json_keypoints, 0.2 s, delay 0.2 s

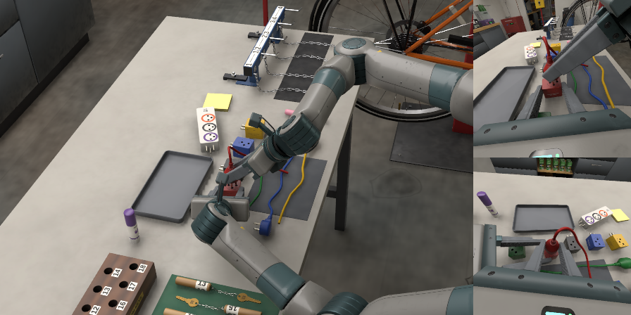R 680 -284 84, 64 -29 -71, -40 -91 1, 35. L 691 -265 35, 0 -88 -47, -100 0 0, 49. Camera 458 959 1189, 13 -76 -64, -99 -12 -6
{"right": {"points": [603.4, -248.9, 169.1, 691.5, -258.6, 83.7, 669.4, -308.6, 84.1]}, "left": {"points": [690.9, -159.4, 91.5, 656.8, -265.5, 35.2, 725.8, -265.3, 35.3]}}

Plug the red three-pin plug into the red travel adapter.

{"right": {"points": [603.3, -249.1, 156.5, 689.5, -263.1, 71.2, 671.3, -304.3, 71.4]}, "left": {"points": [690.9, -159.5, 91.4, 661.7, -265.5, 34.9, 720.8, -265.3, 34.9]}}
